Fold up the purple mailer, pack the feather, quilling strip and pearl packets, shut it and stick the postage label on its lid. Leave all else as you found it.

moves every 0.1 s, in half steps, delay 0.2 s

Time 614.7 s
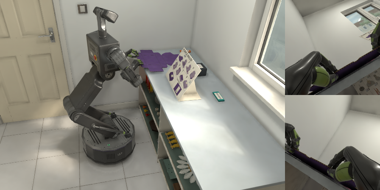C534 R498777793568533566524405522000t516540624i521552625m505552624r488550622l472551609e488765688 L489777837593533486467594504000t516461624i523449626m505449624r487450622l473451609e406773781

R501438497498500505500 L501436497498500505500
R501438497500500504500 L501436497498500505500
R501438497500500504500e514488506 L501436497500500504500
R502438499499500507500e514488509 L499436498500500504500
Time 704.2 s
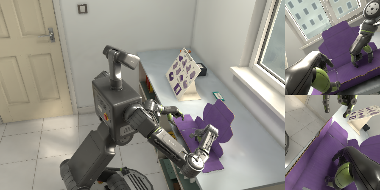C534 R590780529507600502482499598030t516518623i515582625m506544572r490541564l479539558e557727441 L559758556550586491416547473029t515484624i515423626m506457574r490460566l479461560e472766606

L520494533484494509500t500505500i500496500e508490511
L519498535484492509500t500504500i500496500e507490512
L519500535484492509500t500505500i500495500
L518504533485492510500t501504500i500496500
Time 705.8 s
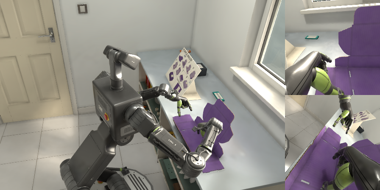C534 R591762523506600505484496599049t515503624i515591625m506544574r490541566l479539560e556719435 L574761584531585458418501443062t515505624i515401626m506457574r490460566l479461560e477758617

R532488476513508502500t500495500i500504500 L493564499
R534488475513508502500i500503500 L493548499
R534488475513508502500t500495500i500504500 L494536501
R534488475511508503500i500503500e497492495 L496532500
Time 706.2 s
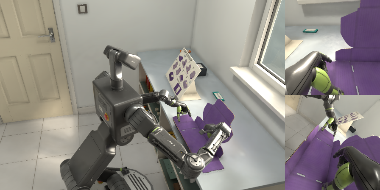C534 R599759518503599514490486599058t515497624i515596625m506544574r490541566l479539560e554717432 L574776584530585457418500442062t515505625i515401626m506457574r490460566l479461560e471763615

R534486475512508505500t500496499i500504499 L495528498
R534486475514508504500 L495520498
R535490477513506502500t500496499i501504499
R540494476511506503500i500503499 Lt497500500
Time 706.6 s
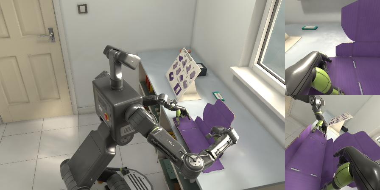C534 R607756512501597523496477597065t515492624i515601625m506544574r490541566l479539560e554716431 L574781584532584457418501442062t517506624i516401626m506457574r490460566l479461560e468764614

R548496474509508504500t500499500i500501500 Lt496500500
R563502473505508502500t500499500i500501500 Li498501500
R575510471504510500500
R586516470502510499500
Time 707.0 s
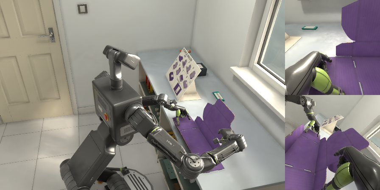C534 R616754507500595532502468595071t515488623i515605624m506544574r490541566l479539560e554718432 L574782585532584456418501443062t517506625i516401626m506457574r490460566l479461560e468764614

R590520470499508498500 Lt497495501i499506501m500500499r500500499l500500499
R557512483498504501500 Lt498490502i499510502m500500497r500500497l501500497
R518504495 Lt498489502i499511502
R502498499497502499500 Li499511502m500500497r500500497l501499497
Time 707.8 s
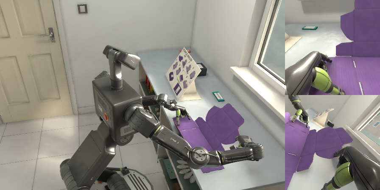C534 R637758498502594534510466594072t515487623i515606624m506544574r490541566l479539560e564722448 L574782585532584457418501443061t518505625i516402626m506457570r490460562l479461556e468764614

R501504456 Lt496491501i499511502m500500497l500499498
R502504444 Lt496492500i499509501m500500497r500499498l500499498
R502506444 Lr500499498
R505504445 Lt496489501i499512501m500499498l500499499
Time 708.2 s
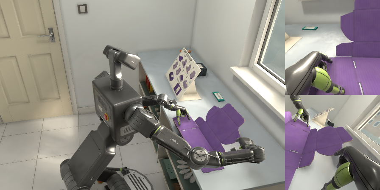C534 R637759493503594534510466594072t515487623i515606624m506544574r490541566l479539560e564722447 L574781585532584457418502442055t519500626i516405627m506456566r490459558l479460553e468764614

R504504448 Lt496491501i499511501r499499499
R501504468 Lt496495501i499507501m500499499r499499499l500499499
R499500489 Lt496497500i499504500l500499500
Lt496499500i499503500m500500501r500499501
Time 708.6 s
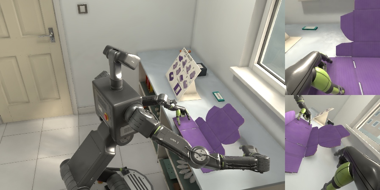C534 R638760481503594534510466593072t515487623i515606624m506544574r490541566l479539560e565720447 L574781585532584457418502442055t519500626i517405627m506456563r490458557l478459551e467764614

Li499502500m500500502r500500502l501501502
Lt496500499i498501500m500501503r500501502l501501502
Rt514509503i501506498m500500505r500499501 Lm500501503r500501502l501501502
Rt545536498i504515493m499508528r500498513l500500502 Lm500500503r500501502l500501502
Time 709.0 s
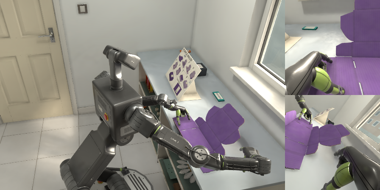C534 R638761479503594534510466594072t515487623i515606624m506544574r490541566l479539560e565720447 L574781585532584457418502442056t519500626i517405626m506455564r490457557l478458552e467764614

Rt558565481i508530481m497548550r496522546l497506527 Lm500500502
Rt540585461i509530478m498593532r493574548l487537544
Rt501580454i507522481m499593499r492603512l478573526
Rt480551469r497574488l484574497
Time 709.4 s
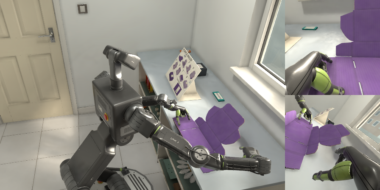C534 R638761479503594534510466594052t561521621i520621617m505555608r490540587l482540568e565720447 L574781584532584457418502442056t519501625i516404626m506456568r490459560l478460554e467764614

Rt480522489l497546481
Rt489507498i501504495m501509491r500509491
R499504503t494503499r499506493l501505495 Lt496501500i499501500m500500501r500500501
R502536504500512496500t496502500m500504496 Lt496502500i499500500l501500501
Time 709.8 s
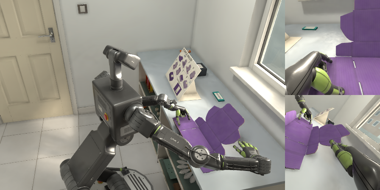C534 R638761479503594534510466594028t561600576i526640602m504647608r483639604l459618590e565720447 L574781584532584457418502442056t519501625i516404626m506456568r490459560l478460555e467764614

R505572504498526492500t498501499e462534459 Li499499500m500500502r500500502
R506586506500532491500r500501500e460538460 Ll501500502
R508582511501530490500e467538477 Lt496503500m500500502r500500502
R513574520501524490500e478538496 Li498498499
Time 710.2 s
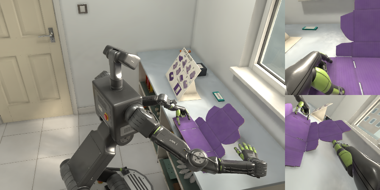C534 R639769480508594533517466593028t555604575i526640601m504653602r482644597l460623585e561724443 L574781585532584457418502442055t519501625i517405626m506456569r490459561l479460555e467764614

R512562527503516489500e488536511 Lt496504499l500500501e501500502
R505538543502508492500 Lm500500501r500501501
R495514557500500496500
R489502567499494498500 Lm500500501l500500501
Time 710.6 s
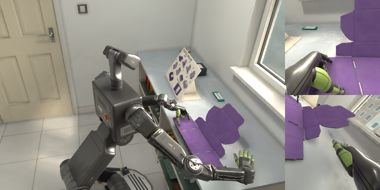C534 R642785484521593532531463588028t555604574i526640601m504653602r482645597l460623585e556732442 L574781584532584457418502442056t519500626i517404626m506456571r490459563l479460557e468764614

R490498574500492500500 Lm500500501r500500501
R494494578502490499500
R493494581502488499500
R494494582502488499500
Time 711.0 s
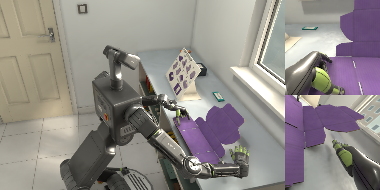C534 R641787498521592532528462588028t555604574i526640601m504653602r482645597l460623585e556735445 L574781584532584457418502442056t519501625i516404626m506456572r490460564l478460558e468764615

R493492581502488499500
R492476577502486499500e520496533
R490458574504484498500e521486527
R483444561505480502500
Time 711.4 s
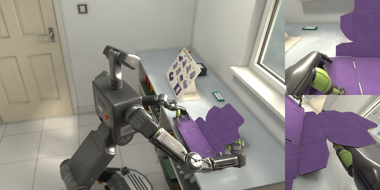C534 R640786515519592535520461590028t555604574i526640601m504653602r482645597l460623585e560737453 L574781584532584457418502442056t519501625i516404626m506456572r490460565l478460558e468764614

R474440548506474506500
R460440531505470513500
R449440514502468521500
R438446499497470524500
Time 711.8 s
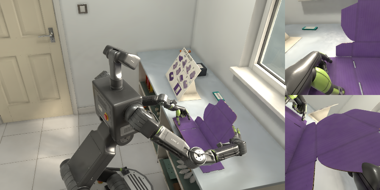C534 R635775529511591541506458591028t555604574i526640601m504653602r482645597l460623585e564733459 L574781584532584457418502442056t519501625i516404626m506456572r490460565l478460558e468764614

R430456492494472523500
R423466484491476521500t501500500
R421474479486480517500e492482459
R426490481482486509500t500501500e487482455
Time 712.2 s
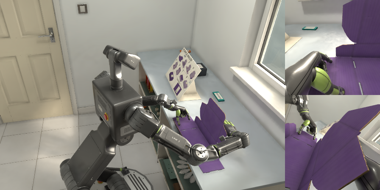C534 R621764530487591540492459591028t555604575i526640601m504653602r482645597l460623585e566729458 L574781584532584457418502442056t519501625i516404626m506456572r490460565l478460558e468764614

R434506488480492504500t501500500e484486458
R443516487474496498500
R454522482467496490500t502499500
R473526478462496484500
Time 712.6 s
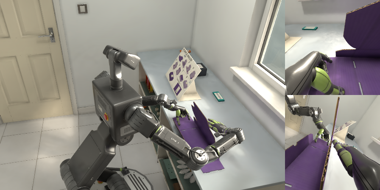C534 R605762526476594526485470594028t555604574i526640601m504653602r482645597l460623585e563726449 L574781584532584457418502442056t519501625i516404626m506456572r490460565l478460558e468764614

R492528481458498482500t501500500
R506528490457498484500
R512528498459496491500
R509526500467496502500t501499500
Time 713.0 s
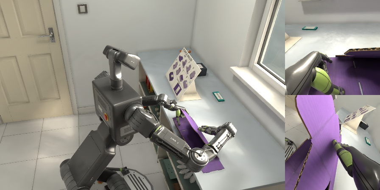C534 R599768520486599498482500598028t556604574i526640601m504653602r482645598l460623585e563722445 L574781584532584457418502442056t519501625i516404626m506456572r490460565l478460558e468764614

R502524499476496511500t499500500
R497518499486498508500t499500500i501502498
Rt498501500i501500499
Rt498501500
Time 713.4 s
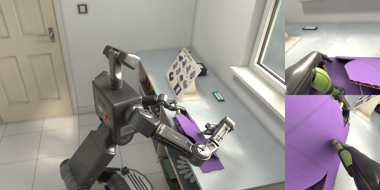C534 R601773519486596475480522595031t558603574i526644596m504653602r482645598l460623585e567723454 L574781584532584457418502442056t519501625i516404626m506456572r490460565l478460558e468764614

hold
Rt500500501i501498501
Ri501498501
Ri501498501
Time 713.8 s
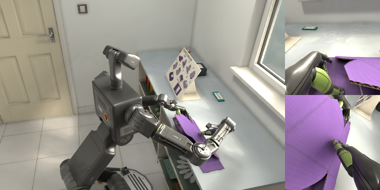C534 R601774519484595474480522595030t555604574i526646594m504653602r482645598l460623585e567723454 L574781584532584457418502442057t519501625i516404626m506456572r490460565l478460558e468764614

R494516501t501500500i501498501
R491522500t500500499i501499499
R488526499t500500499i501499499
R488524499t497501500i501499499
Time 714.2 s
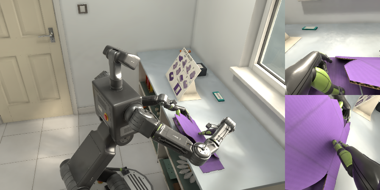C534 R601774519484595475480522596031t556604575i527645595m504653602r482645597l460623585e567723454 L574781584532584457418502442057t519501625i516404626m506456572r490460565l478460558e468764614

Rt498501500i501500498
Rt498501500i502499499
Rt501500500i502500498m501499501
R492516502i502500498
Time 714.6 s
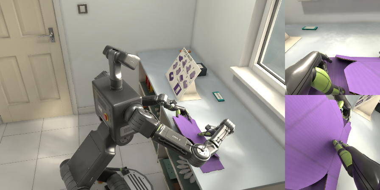C534 R600776518484596476480520596031t555604574i527647593m504654601r482645598l460623585e567724453 L574781584532584457418502442057t519501625i516403626m506456572r490460565l478460558e468764614

Ri502500497
Rt501499500i502501497m501498502
Ri502500498
R492512502t499500500i502497502m501497504
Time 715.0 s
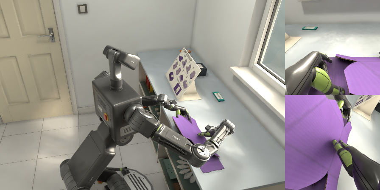C534 R600776518484596476481521596033t556604574i527649590m504655600r482645598l460623585e566724453 L574781584532584457418502442057t519501625i516403626m506456572r490460565l478460558e468764614

Rt499500500i501494506m501497504
Ri502496505
R491516500i502497505m501496505
R488522499i502497506m501495506
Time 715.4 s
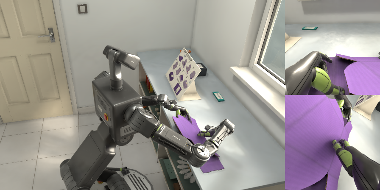C534 R600776519484596476481521596033t555604574i527648588m504655599r482645597l460623585e566724453 L574781584532584457418502442057t519501625i516403626m506456572r490460565l478460558e468764614

R486526499i501496507
R485528497i501495507
R483532498i501493508m502494507
R483534498i501493509m502493508
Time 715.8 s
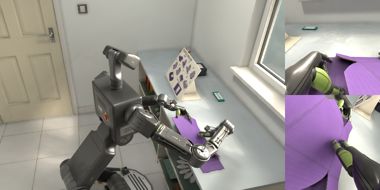C534 R600777519485596477482520596033t555604574i527648589m504655599r482645598l460623585e566724452 L574781584532584457418502442057t519501625i516403626m506456572r490460565l478460558e468764614

Ri501492511
Ri501491512m503492509
hold
Rm503491510
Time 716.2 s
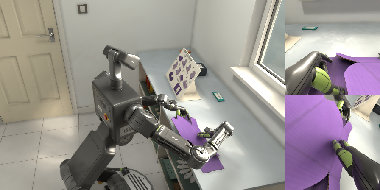C534 R599778518485597480483517597034t555604574i527649590m503656599r482645598l460623585e565725451 L574781584532584457418502442057t519501625i516403626m506456572r490460565l478460558e468764614

Ri502490512
Ri502489512
Ri502490511m503491510
Ri501490511m504491510
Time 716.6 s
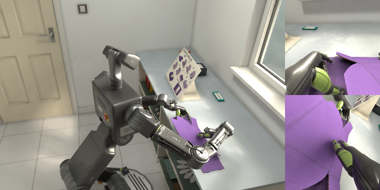C534 R599778519484597480482517597033t555604574i527648591m503655600r482645598l460623585e565725451 L574781584532584457418502442057t519501625i516403626m506456572r490460565l478460558e468764614

hold
Ri501490511
Ri501490512m504492508
Ri501489512
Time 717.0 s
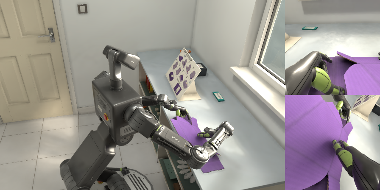C534 R599778519484597481483517597032t555604574i527647593m504654601r482645598l460623585e565725451 L574781584532584457418502442057t519501625i516403626m506456572r490460565l478460558e468764614

Ri500487513
Ri500486514m504491509
hold
R490520494
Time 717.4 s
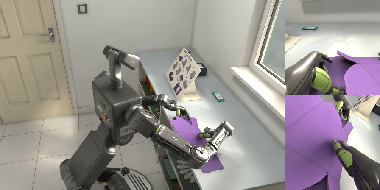C534 R599778519484597481483517597031t555604574i528646594m504653602r482645598l460623585e565725451 L574781584532584457418502442057t519501625i516403626m506456572r490460565l478460558e468764614

R498504496478490498500i500487514
R505488497484492495500i499486514m504493507
R511474499493496492500
R511464499510498493500i499489510m501496504 L496518500
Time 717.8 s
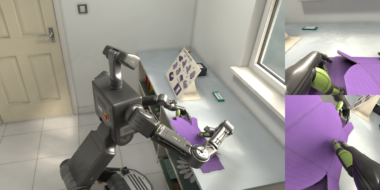C534 R599777519485596478481519596029t555604574i528643597m505651604r482645598l460623585e566724452 L574782584532584457418502442058t519502625i517403626m506456572r490460565l478460558e468764614

R507458505529500498500i500495505m498504496
R510460510541500508500i501499501m497507493
R524470514543500517500i501503497m497507493e496508502
R542484514541502517500t503499500i501509491e508512523
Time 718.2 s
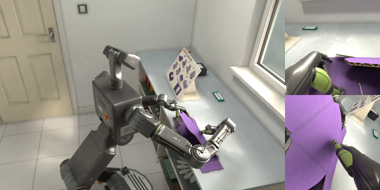C534 R602770520488599488482509598020t555604574i526631609m507647609r482645598l460623585e565723449 L574782584532584457418502442058t519503625i517403626m506456572r490460565l478460558e468764614

R557494513533504512500t500501500i500511490
R561504508525506505500i500508492
R563514503521512500500t499501500
R556520490515516499500
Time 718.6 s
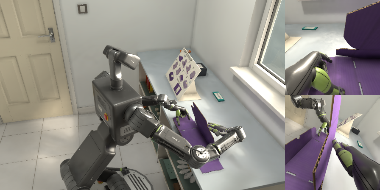C534 R610765523478596519484478596028t556603574i527640601m504653602r482645598l460623585e566725453 L574782584532584457418502442058t519502625i517403626m506456572r490460565l478460558e468764614

R547522473509518495500t501499500i500499500
R537524455504518491500t501499500i500499500
R529522444503518489500t500500501i500504495
R523518438499518489500
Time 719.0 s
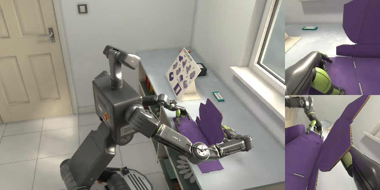C534 R622769521481593533494466594028t556604574i526640602m504654602r482645598l460623585e567728459 L574782584532584457418502442058t519503625i517404626m506456572r490460565l478460558e468764614

R518510436497516490500
R514502433498514492500
R511498433497512495500i500499500
R510496431494512494500e488482461
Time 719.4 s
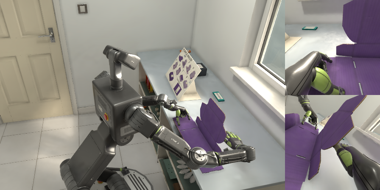C534 R629773508493593535503465594029t556604575i526641600m504654602r482645598l460623585e564729452 L574782584532584457418502442058t519503625i517403626m506456572r490460565l478460558e467764614

R510496431494512494500i501503496
R510496431497512495500
R510496431497510495500
R506496447495508496500i500504495
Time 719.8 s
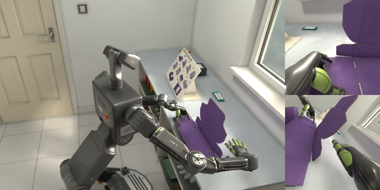C534 R631773492501595532511468594027t556604575i526638603m504654602r482645598l460623585e560726443 L574782584532584457418502442058t519502625i517403626m506456572r490460565l478460558e467764614

R503498476
hold
hold
hold
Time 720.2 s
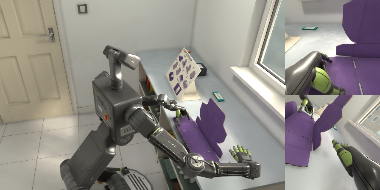C534 R633772481505595530515469594028t556604575i526641601m504654602r482645598l460623585e558724439 L574782584532584457418502442058t519502625i517403626m506456572r490460565l478460558e468764614

Rt503498500i500501498m500499501
Rt519481511i497493506m499477517r501491508l500498502
Rt521453530i492480516m499431522r502455523l502482514
Rt499425544i490472519m501401489r506411505l511439515
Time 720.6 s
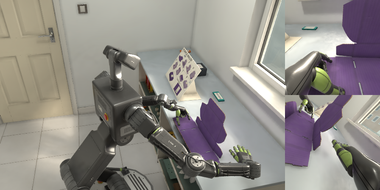C534 R633772481505595530515469594028t558602575i526639602m504652604r482645598l460623585e558724439 L574782584532584457418502442058t519502625i517403626m506456572r490460565l478460558e467764614

Rt456412539i493476513m503423458r507412465l517422485
Rt442431520m502464453r505447450l513443461
Rt460459503m501492476l511479465
Rt484482497l505498486
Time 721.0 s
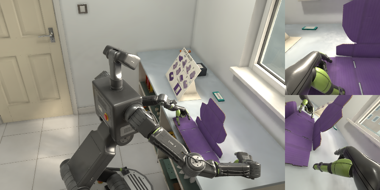C534 R633772481505595530515469594048t548515625i516608623m505547589r489545590l471546588e558724439 L574782584532584457418502442058t519502625i517403626m506456572r490460565l478460558e467764614

Rt492493498m500499498r500500494l502500494
Rt494498499l501501496 L498502501
L503472501
Rl500500499 L509444500502504504500
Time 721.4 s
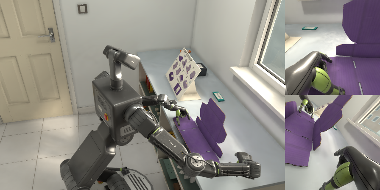C534 R633772481505595530515469594072t518488623i515606624m506543575r490540568l479539562e558724439 L574782584532584457418502442058t519502625i517403626m506456572r490460565l478460558e467764614

L511430494504514500500t499502500i500498500m500500502r500500501l500500501
L509444486510526497500
L505464479515538494500r500500501
L504480473517546493500t500496501i500504501l501501500
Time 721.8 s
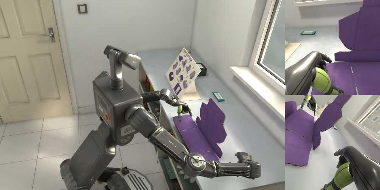C534 R634772481505595530515469594072t515488623i515606624m506543575r490540566l479539560e558724439 L576771583528586457414502448062t515505625i515401625m506456573r490460565l478460559e473761616

L503486471517548493500t500486502i500515502m500500498r500500498l501500499
R488494499499498498500t500502501i500497501 L503488471517548493500t500495501i500505501m500500499r500500501l501500500
R472486499497496495500 L501488472517550493500t500485501i500514501m500500498r500500498l500500499
R460480501494494494500t500507502 L500488470519550492500t500506499i500494499m500500501r500500501l500500501
